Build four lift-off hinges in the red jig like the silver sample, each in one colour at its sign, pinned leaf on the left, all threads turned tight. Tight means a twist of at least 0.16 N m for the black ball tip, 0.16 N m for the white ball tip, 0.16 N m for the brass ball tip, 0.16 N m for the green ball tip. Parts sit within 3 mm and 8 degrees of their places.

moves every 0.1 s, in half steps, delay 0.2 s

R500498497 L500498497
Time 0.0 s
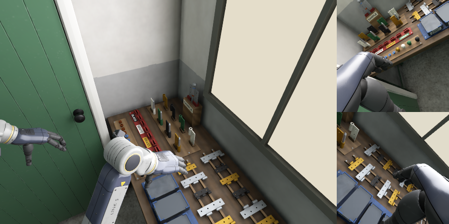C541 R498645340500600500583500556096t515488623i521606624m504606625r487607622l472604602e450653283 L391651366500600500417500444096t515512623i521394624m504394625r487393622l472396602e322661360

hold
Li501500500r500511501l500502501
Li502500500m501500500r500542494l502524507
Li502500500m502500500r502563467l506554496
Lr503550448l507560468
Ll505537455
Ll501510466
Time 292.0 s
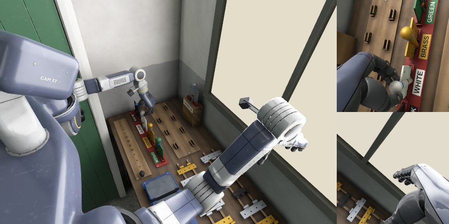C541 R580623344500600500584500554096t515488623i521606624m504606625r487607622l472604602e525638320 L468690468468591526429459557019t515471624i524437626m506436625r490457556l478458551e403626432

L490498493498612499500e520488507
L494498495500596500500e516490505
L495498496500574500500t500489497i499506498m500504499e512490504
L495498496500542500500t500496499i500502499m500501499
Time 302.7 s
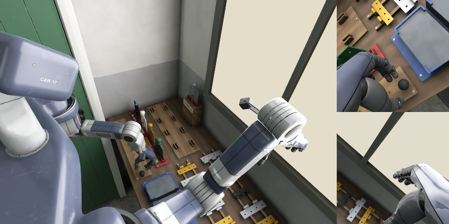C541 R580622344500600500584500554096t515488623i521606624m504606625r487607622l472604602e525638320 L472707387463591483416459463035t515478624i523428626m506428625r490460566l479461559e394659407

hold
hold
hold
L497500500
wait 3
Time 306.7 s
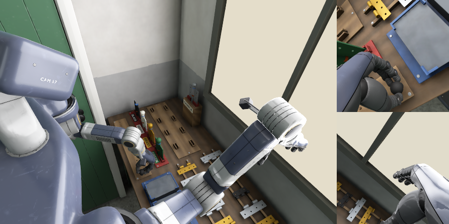C541 R580622344500600500584500554096t515488623i521606624m504606625r487607622l472604602e525638320 L471710387463592484417460462019t515472624i525439626m506438625r490458556l478458551e392659407

L477468580500452500500
L475474589500448500500
L473478592500446500500e482494491
L473478592500446500500e488494496
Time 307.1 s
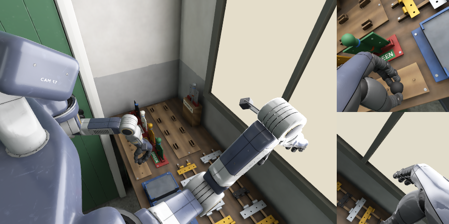C541 R580622344500600500584500554096t515488623i521606624m504606625r487607622l472604602e525638320 L467701403471592472433460437019t515472624i524439626m506438625r490457556l478458551e387658404

L474478591500446500500e496496499
L472478589502446501500
L472476589502446501500
L472476589500446500500
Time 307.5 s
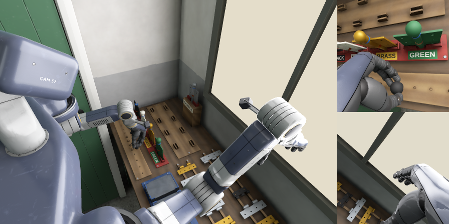C541 R580622344500600500584500554096t515488623i521606624m504606625r487607622l472604602e525638320 L462697421482591463460459418019t515472624i524439626m506438625r490457556l478458551e385657404

L472476589500446500500e510488523
L474478588502446501500e513482530
L474476588502446501500e516482532
L474476588502446501500e519480532
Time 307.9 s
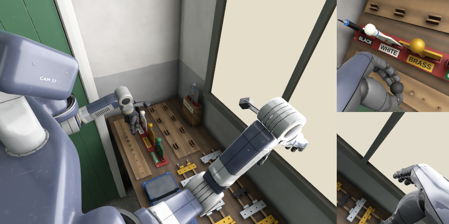C541 R580623344500600500584500554096t515488623i521606624m504606625r487607622l472604602e525638320 L457692441498591459497459409019t515472624i524439626m506438625r490457556l478458551e387655408

L474476588503446500500e520476533
L473476585503444500500e522474534
L473476585502442501500e527472538
L478478586500440500500e533470540
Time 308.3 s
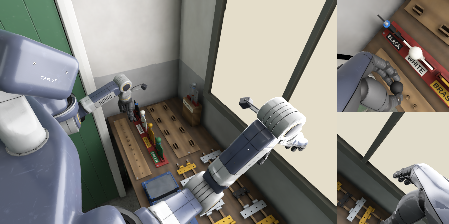C541 R580622344500600500584500554096t515488623i521606624m504606625r487607622l472604602e525638320 L451687463517591463539459417019t515472624i524439626m506438625r490457556l478458551e391650415

L492482584500444500500e543466543
L507488580502450501500e553462543
L523494575502452501500i498510497
L532498567502454501500
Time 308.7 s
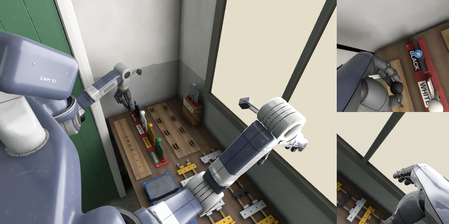C541 R580622344500600500584500554096t515488623i521606624m504606625r487607622l472604602e525638320 L448684480529591471566459438019t515472624i524439626m506438625r490457556l478458551e399642424

L528498546503466500500
L518498526503480500500
L507498510502490501500
hold
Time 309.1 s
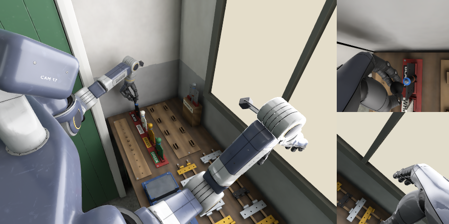C541 R581623344500600500584500554096t515488623i521606624m504606625r487607622l472604602e525638320 L455684495536591482582459460019t515472624i524439626m506439625r490457556l478458551e412636430

hold
hold
hold
hold
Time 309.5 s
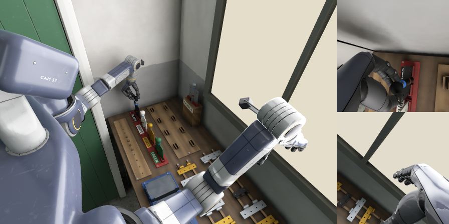C541 R580622344500600500584500554096t515488623i521606624m504606625r487607622l472604602e525638320 L455684495536592482583460462019t515472624i524439626m506439625r490457556l478458551e413636430

hold
L499496494
hold
hold
hold
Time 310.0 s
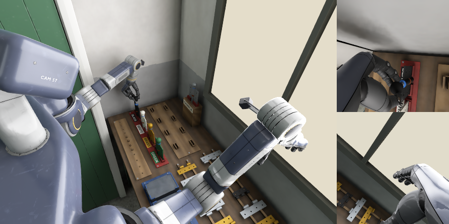C541 R580622344500600500584500554096t515488623i521606624m504606625r487607622l472604602e525638320 L455684495536592482583460461019t515472624i524439626m506439625r490457556l478458551e412636430

L498504499
L497510498
L497516498i498511496m501504499
L495520496
L498518496
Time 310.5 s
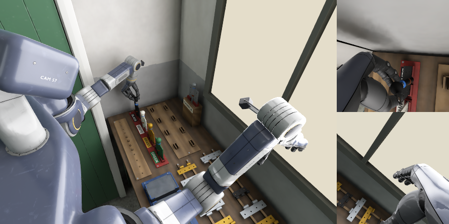C541 R580622344500600500584500554096t515488623i521606624m504606625r487607622l472604602e525638320 L455686495536592482583460461019t515472624i524439626m506438625r490457556l478458551e413637430

L498512496
L500504497
hold
L500500497
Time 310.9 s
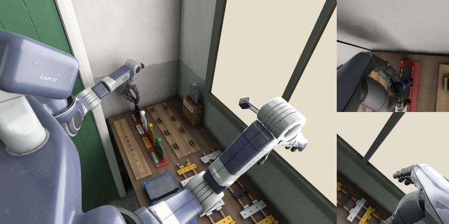C541 R580622344500600500584500554096t515488623i521606624m504606625r487607622l472604602e525638320 L455689495536592482583460461019t514472624i524439625m507438625r490457556l478458551e413638429

hold
L500500497500504500500
L501498498501528498500t504485496
L504498501501556498500e486496502
L506498502500584500500
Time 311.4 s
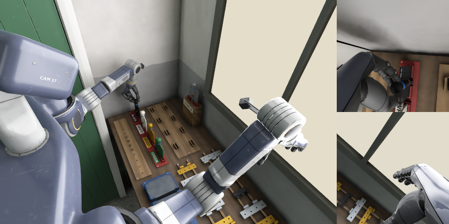C541 R580622344500600500584500554096t515488623i521606624m504606625r487607622l472604602e525638320 L455689495536591481581460458019t515473624i524439625m507438625r490457556l478458551e412638429

L506498502500604500500
L507498500500614500500e486492502
L508498499500614500500
L508498496501614498500
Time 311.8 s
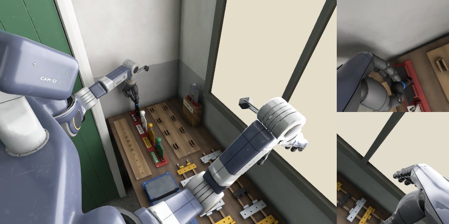C541 R580622344500600500584500554096t515488623i521606624m504606625r487607622l472604602e525638320 L455689496512591461529459413019t516473624i524439625m507439625r490457556l478458551e408637429

L509498492501614498500e502490504
L507498490500614500500e508484506
L507498490500614500500e517486508
L506498489501614498500e521490509
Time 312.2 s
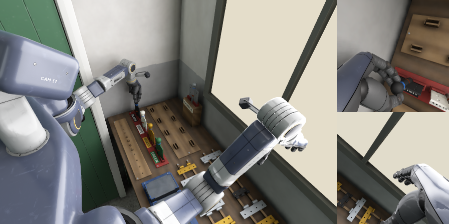C541 R580622344500600500584500554096t515488623i521606624m504606625r487607622l472604602e525638320 L456689495483591462462459417019t516473624i524439625m507439625r490457556l478458551e408634430

L503498490501614498500t501485496m499503499e524486508
L501498488500616500500e531482509
L500498487500616500500e534482508
L498498486501614498500e530482510
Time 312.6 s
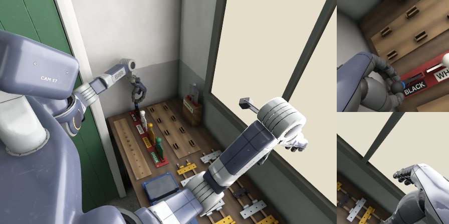C541 R580622344500600500584500554096t515488623i521606624m504606625r487607622l472604602e525638320 L456689495460591492410459484019t516473624i524439625m506439625r490457556l478458551e413632432

L494498488501614498500
L491498488500614500500
L490498490500614500500
L490498493500614500500
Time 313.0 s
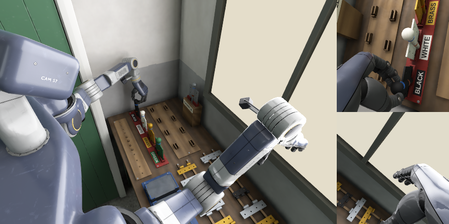C541 R580622344500600500584500554096t515488623i521606624m504606625r487607622l472604602e525638320 L456689494468591525429459557019t516473624i524439625m506439625r490457556l478458551e418629433

L489498494500612500500
L491500496500596500500e508488503
L492500497500574500500t500489497i498508497m500502499
L494498498500542500500t500496499i499503499m500501499
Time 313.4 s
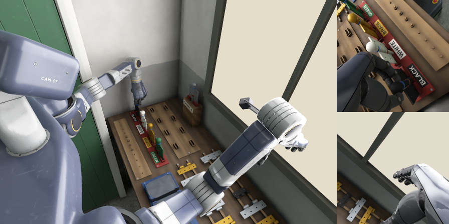C541 R580622344500600500584500554096t515488623i521606624m504606625r487607622l472604602e525638320 L456689494493591540485459590019t516472624i524439625m506439625r490457556l478458551e419627434

L498498499500510500500t500501500i500499500m500499500
L501498498500474500500t501502500i500498500m500498500
L504500498500442500500t501503500i500497500m500497500
L507500498500412500500t501504500i500496500m500496500
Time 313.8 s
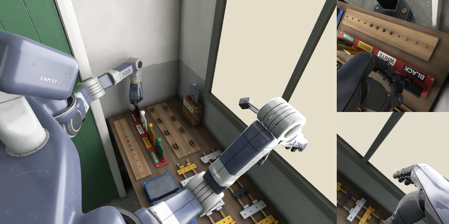C541 R580622344500600500584500554096t515488623i521606624m504606625r487607622l472604602e525638320 L455689494503591540505460591022t515474624i524437626m506437625r490457556l478458551e419626434

L508498499502394501500t500503500i500494500m500493500r500500503l501502502
L507498500502388501500t499501500m500495500r500501504l500501503e493504500
L504498501500388500500t499499500r500502507l500502506
L503496502501386498500r500501504l500500504
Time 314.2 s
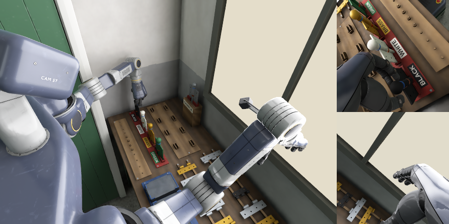C541 R580622344500600500584500554096t515488623i521606624m504606625r487607622l472604602e525638320 L456690494476591533447459574031t516477624i524432626m506431625r490458558l478459552e419628434

L505496504501386498500r499499503l500500502
L501496506500386500500r500500502l501500502
L499498504500386500500r500500502l500500502e476510495
L499498504500386500500
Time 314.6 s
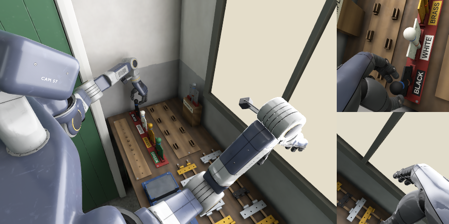C541 R580622344500600500584500554096t515488623i521606624m504606625r487607622l472604602e525638320 L456689495459591499409459499031t515476624i524430626m506430625r490458563l478460557e414631432

L495498504500386500500r500501501l500500501
L493498502500386500500r500501501
L493498502502386501500r500501501
L492498501502386501500l501501501e492506497
